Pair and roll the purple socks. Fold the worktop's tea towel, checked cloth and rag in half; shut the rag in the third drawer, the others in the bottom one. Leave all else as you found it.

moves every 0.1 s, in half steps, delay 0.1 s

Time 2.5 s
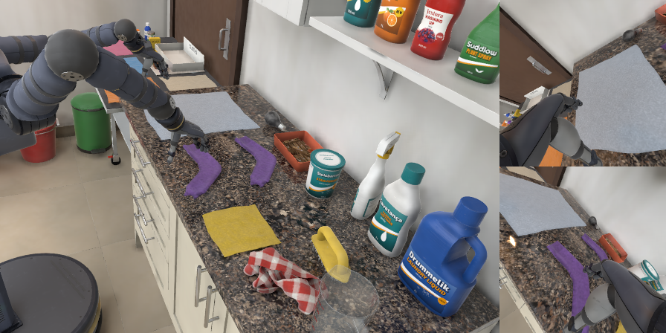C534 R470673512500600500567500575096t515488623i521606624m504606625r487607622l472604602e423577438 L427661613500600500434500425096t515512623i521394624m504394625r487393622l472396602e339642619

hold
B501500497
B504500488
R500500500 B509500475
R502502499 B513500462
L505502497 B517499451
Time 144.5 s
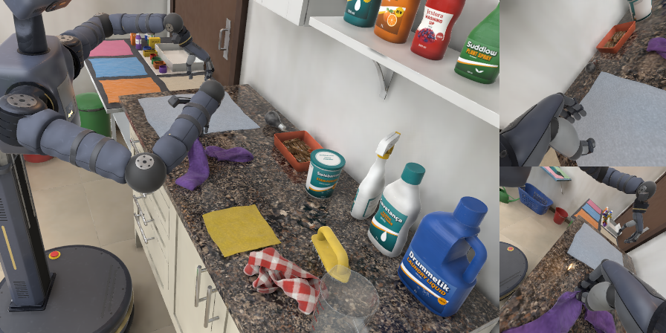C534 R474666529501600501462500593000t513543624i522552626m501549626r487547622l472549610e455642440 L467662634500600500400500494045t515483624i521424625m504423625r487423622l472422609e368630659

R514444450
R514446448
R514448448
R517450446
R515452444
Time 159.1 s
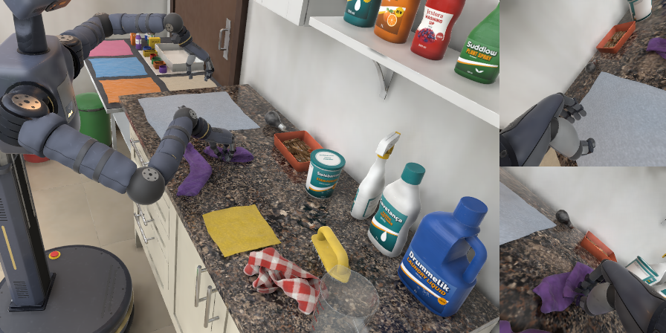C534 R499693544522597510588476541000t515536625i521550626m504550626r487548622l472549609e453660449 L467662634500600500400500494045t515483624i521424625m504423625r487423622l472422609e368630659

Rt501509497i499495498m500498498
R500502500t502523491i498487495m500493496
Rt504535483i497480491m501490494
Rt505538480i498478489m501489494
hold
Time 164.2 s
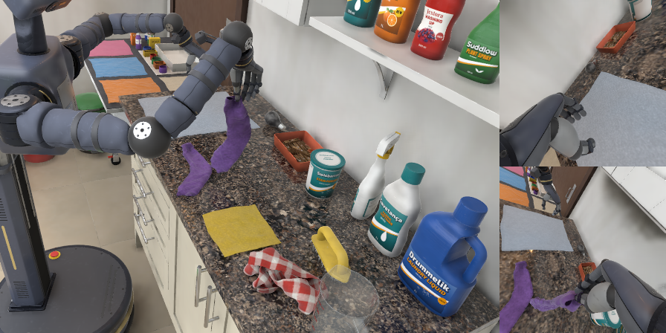C534 R505622512501600500529500596000t515540624i521550626m504549626r487547622l472549609e456623444 L467662634500600500400500494045t515483624i521424625m504423625r487423622l472422609e368630659

R494496445500472502500
R492498447500472502500
R489498450500472500500
R486500454500472500500e496494483
R484500455500472500500e491488475
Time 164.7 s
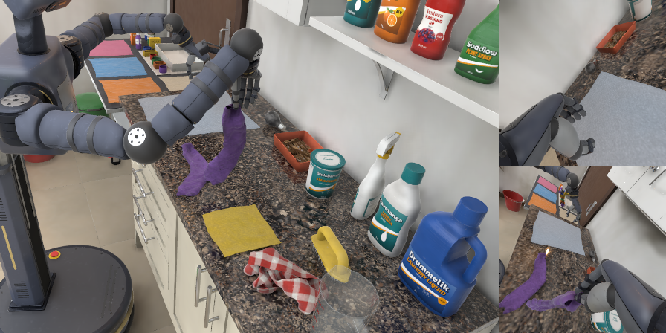C534 R503622499500600501505499600000t514540624i521550625m504549626r487547622l472549609e455623441 L467662634500600500400500494045t515483624i521424625m504423625r487423622l472422609e368630659

R481500457500472500500e490484473
R478500456498474500500e486488470
R476500455498474500500e486488470
R472504454500472502500e485488468
R469504456500472502500e483490467
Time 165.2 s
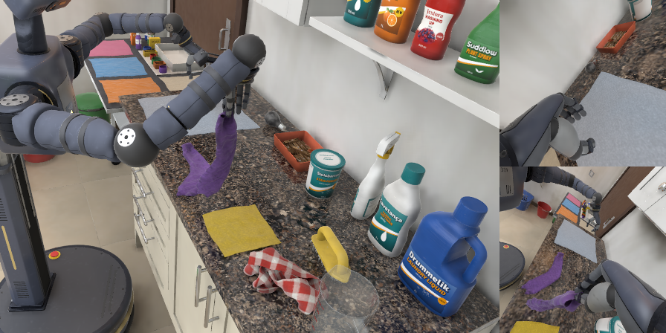C534 R497622486501600500477500597000t514540624i521550625m504549626r487547622l472549609e451620431 L467662634500600500400500494045t515483624i521424625m504423625r487423622l472422609e368629659

R467504457500474500500e485492468
R468504462500476500500e483498469
R479502477500484500500e488498481
hold
hold
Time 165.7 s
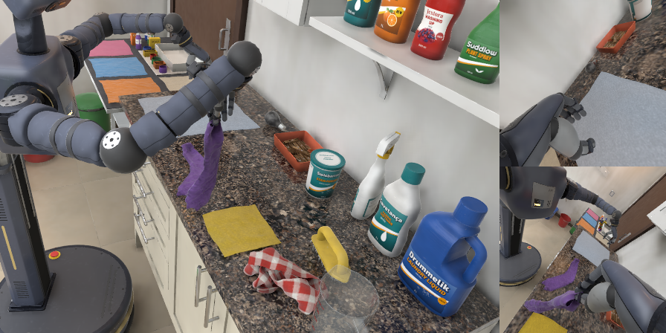C534 R490623477501600500459500591000t514540624i521550625m504549626r487547622l472549609e448619425 L467662634500600500400500494045t515483624i521424625m504423625r487423622l472422609e368630659

hold
hold
hold
hold
hold
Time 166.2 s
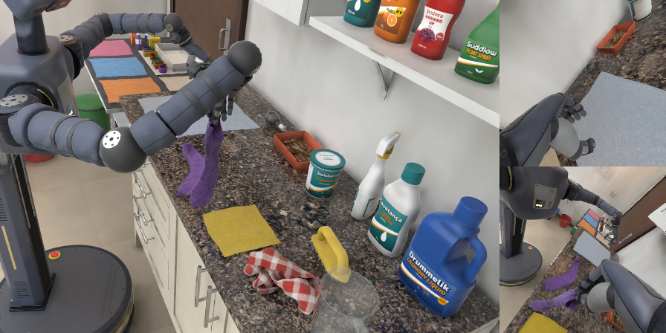C534 R490623477500600500459500591000t514540624i521550625m504549626r487547622l472549609e448619425 L467662634500600500400500494045t515483624i521424625m504423625r487423622l472422609e368630659

hold
hold
hold
hold
hold
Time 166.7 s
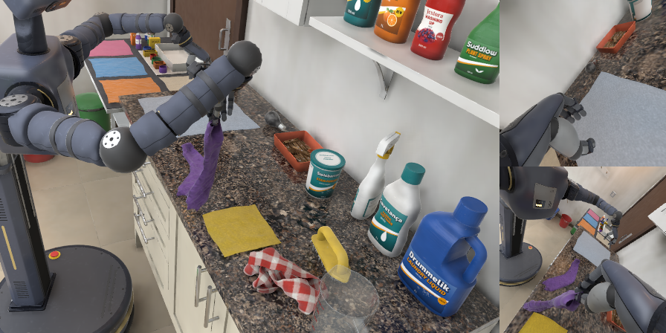C534 R490623477500600500459500591000t514540624i521550625m504549626r487547622l472549609e448619425 L467662634500600500400500494045t515483624i521424625m504423625r487423622l472422609e368630659

hold
hold
hold
hold
hold
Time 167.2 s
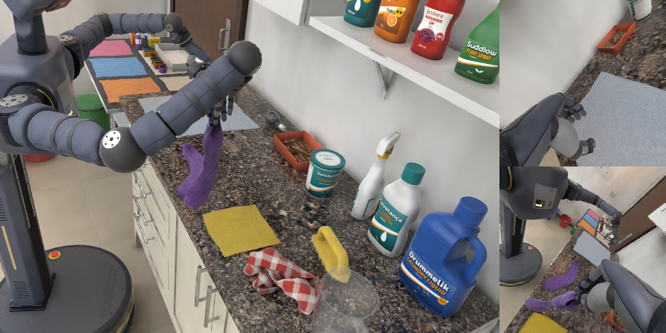C534 R490623477500600500459500591000t514540624i521550625m504549626r487547622l472549609e448619425 L467662634500600500400500494045t515483624i521424625m504423625r487423622l472422609e368630659

hold
hold
hold
hold
hold
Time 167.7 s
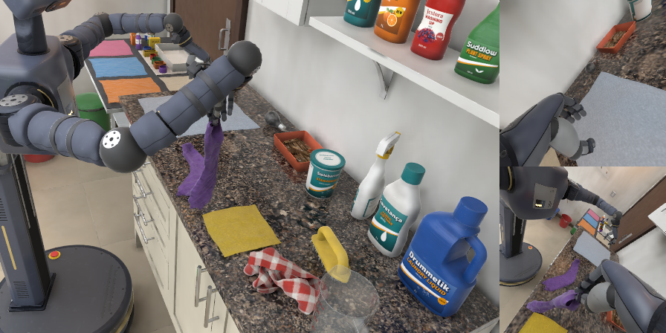C534 R490623477500600500459500591000t514540624i521550625m504549626r487547622l472549609e448619425 L467662634500600500400500494045t515483624i521424625m504423625r487423622l472422609e368630659

hold
hold
hold
hold
hold
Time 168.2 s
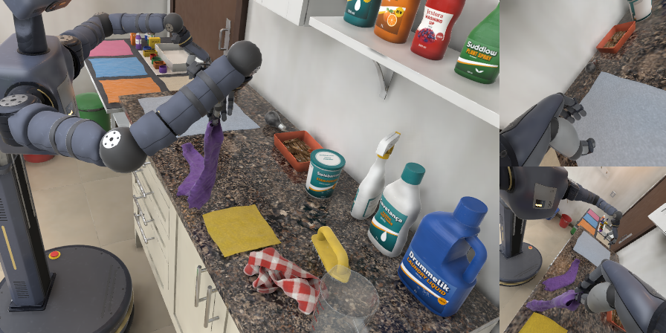C534 R490623477500600500459500591000t514540624i521550625m504549626r487547622l472549609e448619425 L467662634500600500400500494045t515483624i521424625m504423625r487423622l472422609e368630659

hold
hold
hold
hold
hold
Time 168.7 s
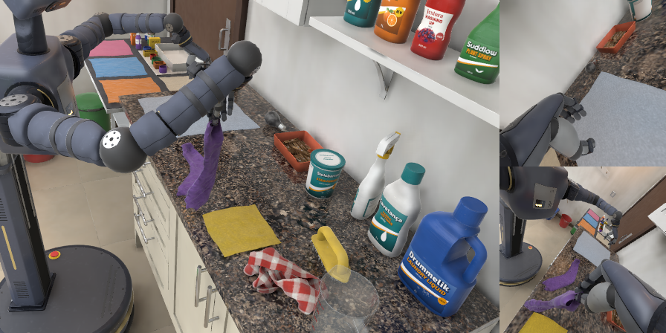C534 R490623477500600500459500591000t514540624i521550625m504549626r487547622l472549609e448619425 L467662634500600500400500494045t515483624i521424625m504423625r487423622l472422609e368630659

hold
hold
hold
hold
hold
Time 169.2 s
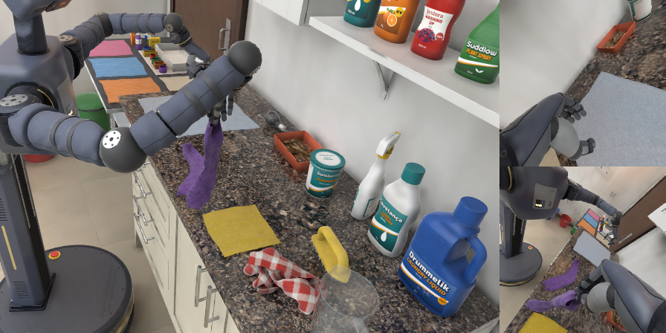C534 R490623477500600500459500591000t514540624i521550625m504549626r487547622l472549609e448619425 L467662634500600500400500494045t515483624i521424625m504423625r487423622l472422609e368630659

hold
hold
hold
hold
hold
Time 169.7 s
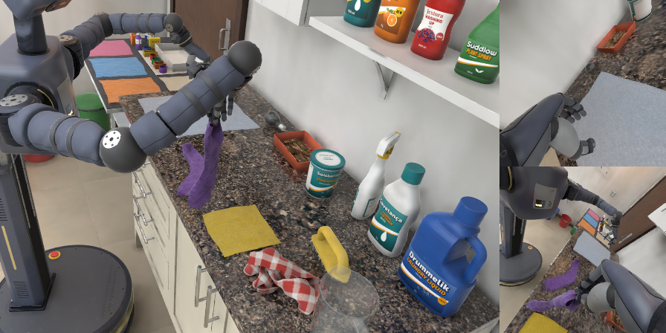C534 R490623477500600500459500591000t514540624i521550625m504549626r487547622l472549609e448619425 L467662634500600500400500494045t515483624i521424625m504423625r487423622l472422609e368630659

hold
hold
hold
hold
hold
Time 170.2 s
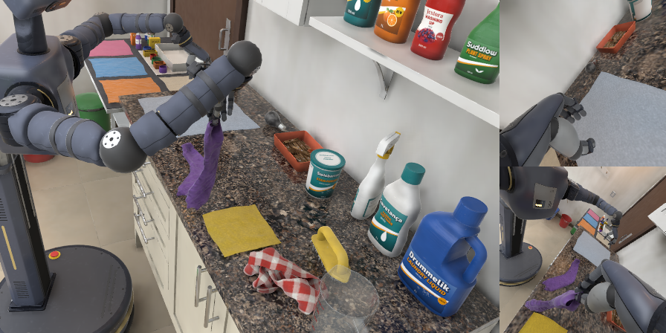C534 R490623477500600500459500591000t514540624i521550625m504549626r487547622l472549609e448619425 L467662634500600500400500494045t515483624i521424625m504423625r487423622l472422609e368630659

hold
hold
hold
hold
hold
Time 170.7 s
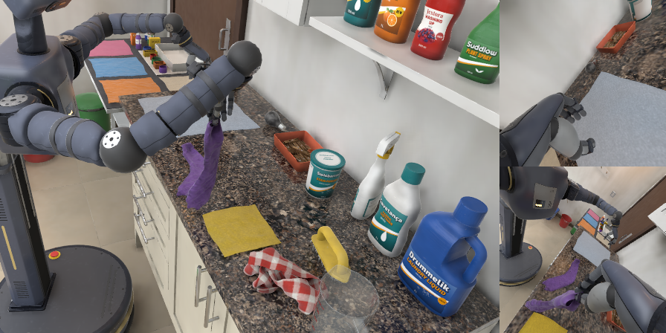C534 R490623477500600500459500591000t514540624i521550625m504549626r487547622l472549609e448619425 L467662634500600500400500494045t515483624i521424625m504423625r487423622l472422609e368630659

R505516503e497500495
R513534507e496504493
R513538507e499510496
R510534509e500512498
R502528517
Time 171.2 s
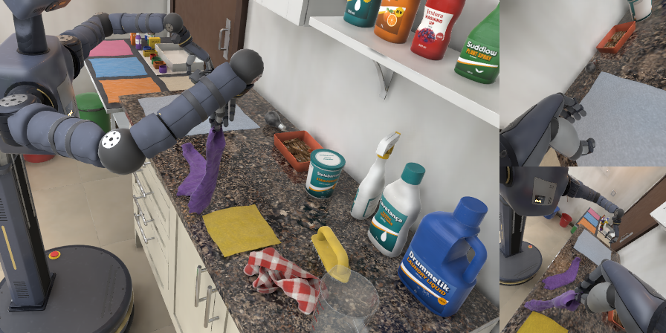C534 R492628478500600500459500591000t514540624i521550625m504549626r487547622l472549609e448619424 L467662634500600500400500494045t515483624i521424625m504423625r487423622l472422609e368630659

R494522527
R487520536
R485520540
R486520540
R487520538
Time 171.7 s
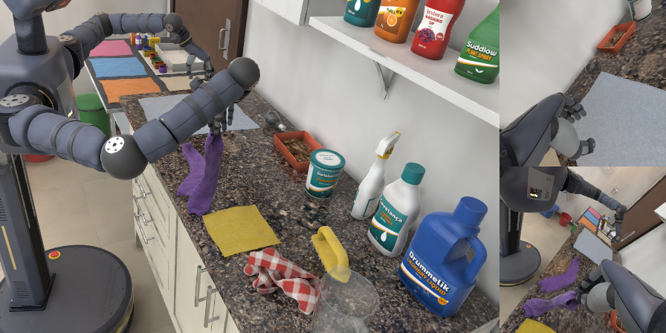C534 R490635487500600500459500591000t514540624i521550625m504549626r487547622l472549609e449624425 L467662634500600500400500494045t515483624i521424625m504423625r487423622l472422609e368630659

R487518536
R489518537
R489518537
R489518537e506504510
R489518537e506500510
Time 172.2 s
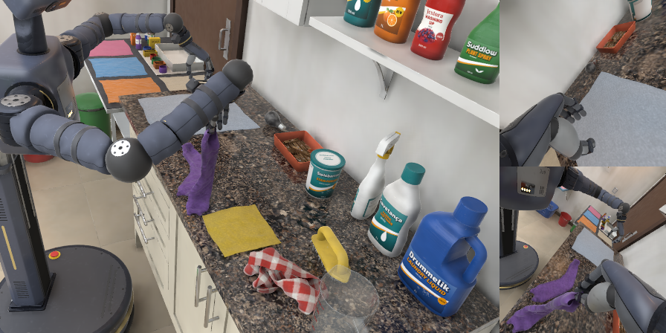C534 R488640496500600500459500591000t514540624i521550625m504549626r487547622l472549609e450626427 L467662634500600500400500494045t515483624i521424625m504423625r487423622l472422609e368630659

R487518536
R488520534
R490520533
R493522531
R491524531
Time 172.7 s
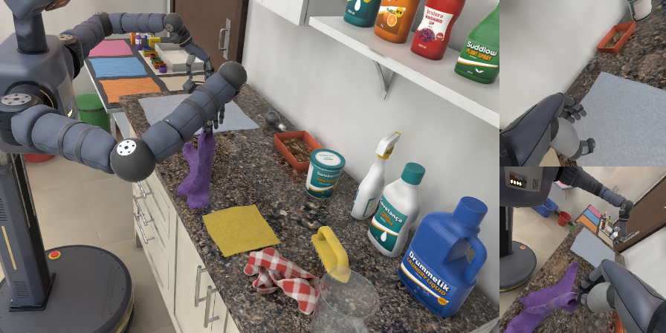C534 R485646506500600500459500591000t514540624i521550625m504549626r487547622l472549609e452628431 L467662634500600500400500494045t515483624i521424625m504423625r487423622l472422609e368629659

R489526530
R491526531
R491526529
R491526529
R491528529
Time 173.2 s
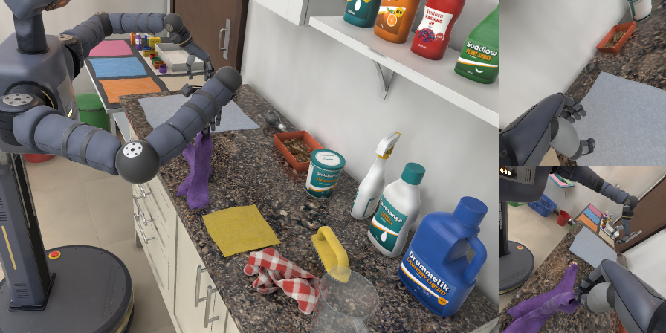C534 R483652513500600500459500591000t514540624i521550625m504549626r487547622l472549609e453631433 L467662634500600500400500494045t515483624i521424625m504423625r487423622l472422609e368629659

R491530529
R492530527
R492532527
R492532525
R493530523
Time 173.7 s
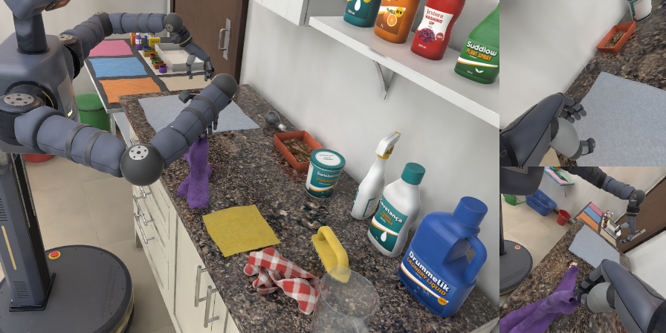C534 R480660521500600500459500591000t514540624i521550625m504549626r487547622l472549609e454635437 L467662634500600500400500494045t515483624i521424625m504423625r487423622l472422609e368629659

R494520515
hold
hold
hold
hold
R502488490
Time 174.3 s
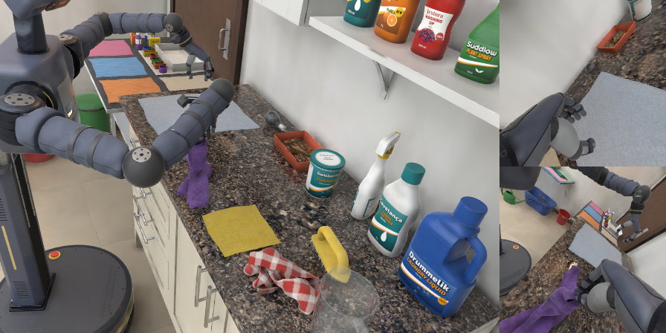C534 R479664524500600500459500591000t514540624i521550625m504549626r487547622l472549609e455638438 L467662634500600500400500494045t515483624i521424625m504423625r487423622l472422609e368629659

R503476480
R502470476
R497472477
R494472480
R493472484
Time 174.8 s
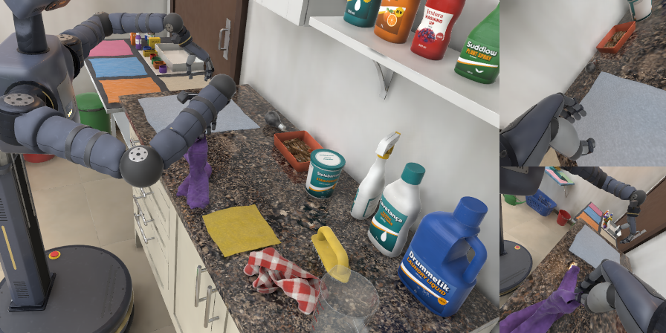C534 R479658519500600500459500591000t514540624i521550625m504549626r487547622l472549609e454635435 L467662634500600500400500494045t515483624i521424625m504423625r487423622l472422609e368629659

R491472486
R491474488
R488474491
R483474492
R481474492
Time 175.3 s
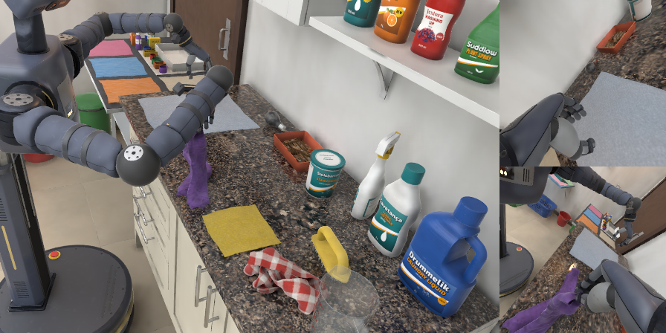C534 R477651516500600500459500591000t514540624i521550625m504549626r487547622l472549609e453632432 L467662634500600500400500494045t515483624i521424625m504423625r487423622l472422609e368629659

R479474493
R479474495
R479478495
R486486497
hold
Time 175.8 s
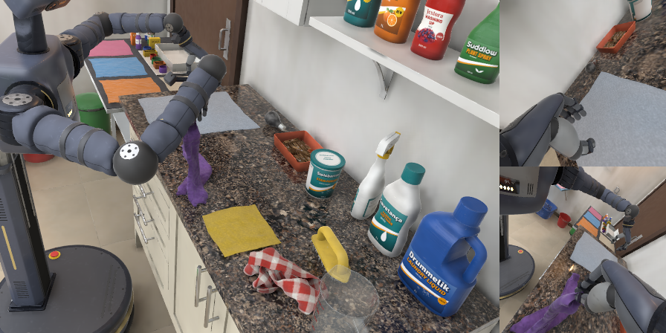C534 R471645515501600500459500591000t514540624i521550625m504549626r487547622l472549609e452630431 L467662634500600500400500494045t515483624i521424625m504423625r487423622l472422609e368629659

hold
hold
R498500500
R498500500
hold
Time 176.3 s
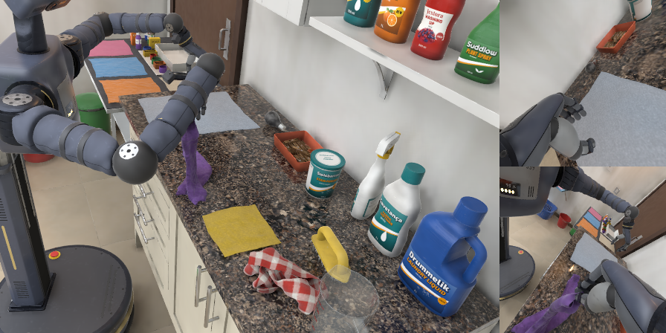C534 R471644515500600500459500591000t514540624i521550625m504549626r487547622l472549609e452630431 L467662634500600500400500494045t515483624i521424625m504423625r487423622l472422609e368629659

hold
R506492491
R512484482
R518480477
R518480475
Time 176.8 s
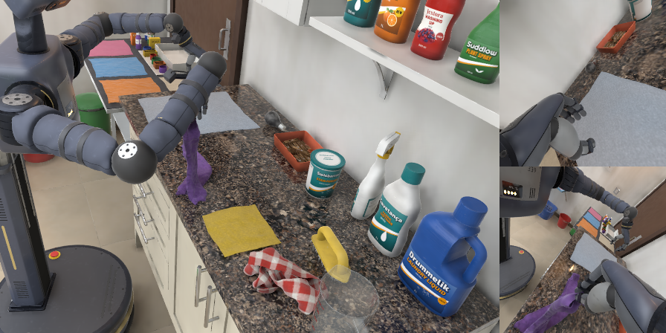C534 R473642512500600500459500591000t514540624i521550625m504549626r487547622l472549609e452629430 L467662634500600500400500494045t515483624i521424625m504423625r487423622l472422609e368629659

R516480475
R514480475e494484490
R514480475
R516480475
R514480475
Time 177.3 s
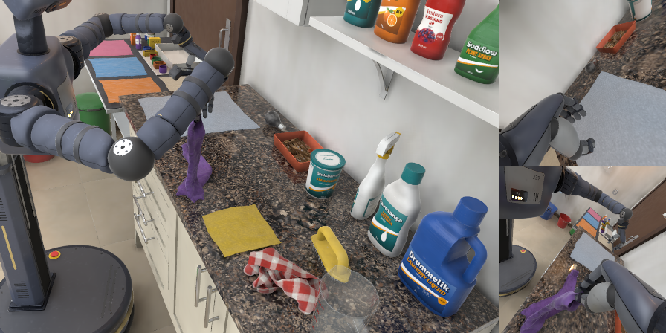C534 R477637506500600500459500591000t514540624i521550625m504549626r487547622l472549609e451626428 L467662634500600500400500494045t515483624i521424625m504423625r487423622l472422609e368630659

R514482475
R515480473
R515478473
R515478473
R515478471
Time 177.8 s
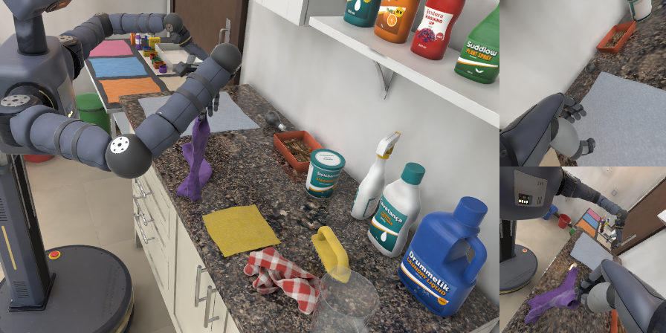C534 R482631498500600500459500591000t514540624i521550625m504549626r487547622l472549609e450623427 L467662634500600500400500494045t515483624i521424625m504423625r487423622l472422609e368630659

R513480472
R510484474
R504492476
R495496476
R493498484
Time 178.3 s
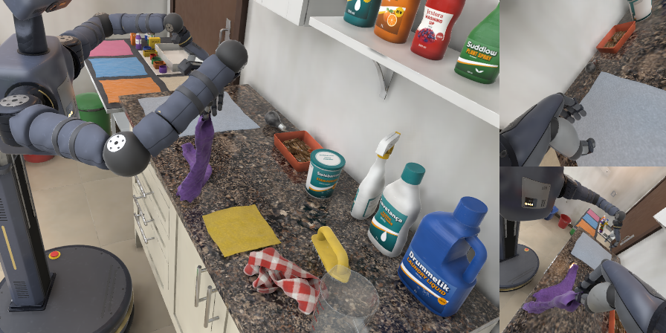C534 R483628491500600500459500591000t514540624i521550625m504549626r487547622l472549609e449622426 L467662634500600500400500494045t515483624i521424625m504423625r487423622l472422609e368630659

hold
hold
hold
hold
hold
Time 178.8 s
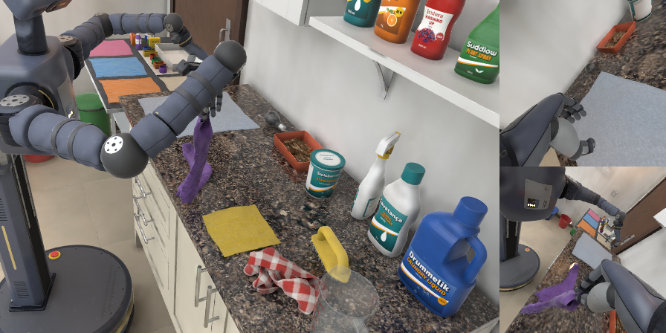C534 R483628490500600500459500591000t514540624i521550625m504549626r487547622l472549609e448622425 L467662634500600500400500494045t515483624i521424625m504423625r487423622l472422609e368630659

R498500500
hold
hold
hold
hold
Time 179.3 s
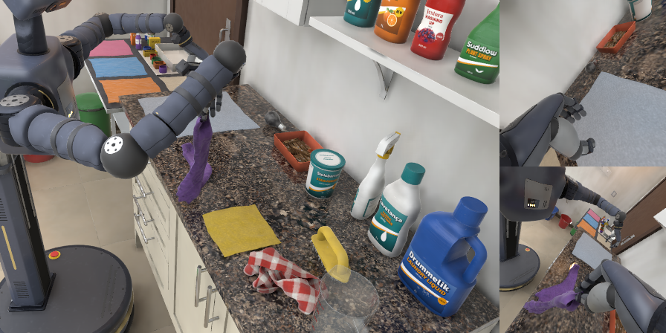C534 R483628490500600500459500591000t514540624i521550625m504549626r487547622l472549609e448622425 L467662634500600500400500494045t515483624i521424625m504423625r487423622l472422609e368630659

hold
hold
hold
hold
hold
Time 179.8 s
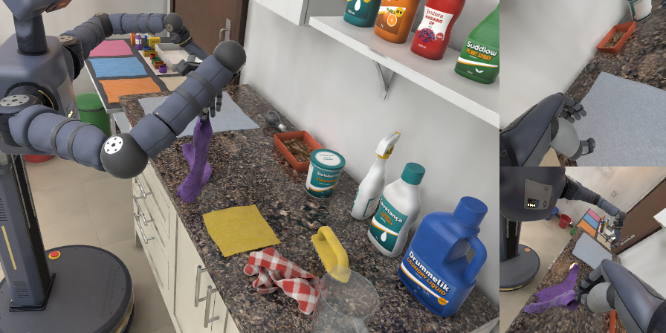C534 R483628490500600500459500591000t514540624i521550625m504549626r487547622l472549609e448622425 L467662634500600500400500494045t515483624i521424625m504423625r487423622l472422609e368630659

hold
hold
R495502513
R489506528
R488510534e504498507
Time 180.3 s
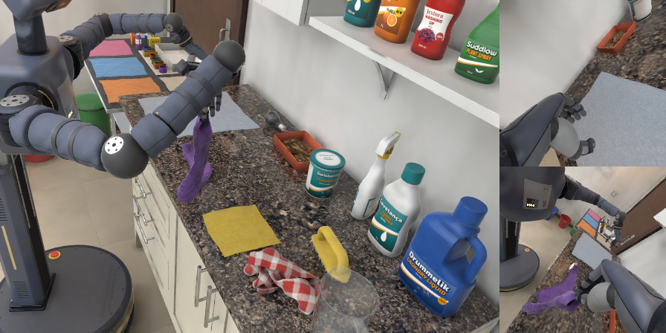C534 R482628493500600500459500591000t514540624i521550625m504549626r487547622l472549609e449622426 L467662634500600500400500494045t515483624i521424625m504423625r487423622l472422609e368630659

R490514533
R491516531
R491522531
R493522529
R495520530
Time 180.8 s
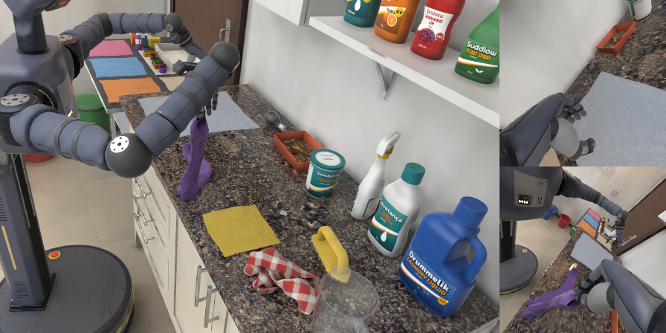C534 R479633501500600500459500591000t514540624i521550625m504549626r487547622l472549609e450624428 L467662634500600500400500494045t515483624i521424625m504423625r487423622l472422609e368629659

R497518530
R499518533
R501518531
R503518531
R505518532
